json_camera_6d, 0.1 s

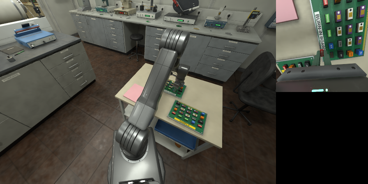R 337 -14 900, 0 67 75, 61 -59 53, 11. Base. Camera 737, 0 -66 -75
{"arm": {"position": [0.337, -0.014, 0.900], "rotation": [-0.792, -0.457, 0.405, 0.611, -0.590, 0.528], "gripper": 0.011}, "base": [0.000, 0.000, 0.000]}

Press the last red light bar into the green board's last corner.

{"arm": {"position": [0.374, -0.016, 0.907], "rotation": [-0.827, -0.418, 0.376, 0.562, -0.619, 0.549], "gripper": 0.000}, "base": [0.000, 0.000, 0.000]}
